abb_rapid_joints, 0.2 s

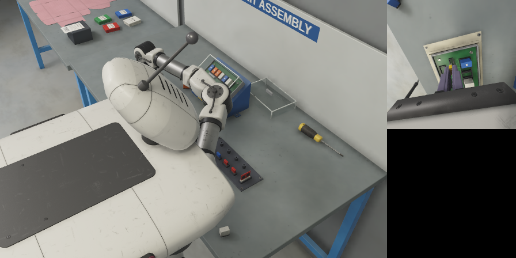R joints -35 107 -94 71 -73 92 16, 437 580 83, 0 -1 -100, 100 0 0, 6. Torso joints 554. Base. Camera -74 -536 1044, 39 62 -68, 84 -55 -1
MoveAbsJ [-35.0,106.8,-94.2,71.1,-72.6,92.1,15.9], vmax, fine, tool0;
g_MoveTo 5.8;
Set_torso [553.9];
Set_base [0.0,0.0,0.0];

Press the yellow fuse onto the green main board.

MoveAbsJ [-34.8,106.8,-94.2,71.5,-72.7,91.9,16.0], vmax, fine, tool0;
g_MoveTo 0.0;
Set_base [-0.1,0.0,0.0];
